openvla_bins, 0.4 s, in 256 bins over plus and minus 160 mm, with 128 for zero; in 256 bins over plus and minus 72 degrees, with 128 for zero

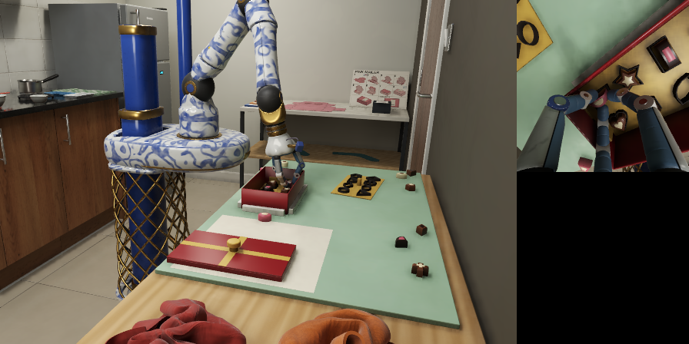R 90 28 1249, 23 93 28, -97 25 -2, 17, tips 0 -17 147, 14 8 146, -14 9 146. Base. Camera 424, 2 -96 -29

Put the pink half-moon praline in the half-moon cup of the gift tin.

128 130 128 128 128 128 4 128 129 127 128 128 128 128 128 128 128 128 128
